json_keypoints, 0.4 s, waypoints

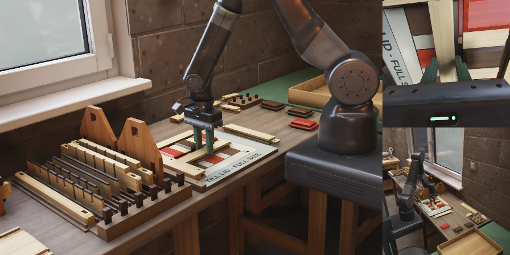R 418 161 839, 0 0 -100, 100 -1 0, 33. Base. Camera -435 1043 1359, 67 -66 -35, -71 -70 -6
{"arm": {"points": [418.1, 161.3, 958.6, 391.4, 161.2, 838.7, 444.3, 160.9, 838.6]}, "base": [0.0, 0.0, 0.000]}

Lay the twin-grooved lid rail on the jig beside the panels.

{"arm": {"points": [418.2, 162.7, 958.0, 384.0, 162.7, 838.1, 451.9, 162.4, 837.9]}, "base": [0.0, 0.1, 0.000]}
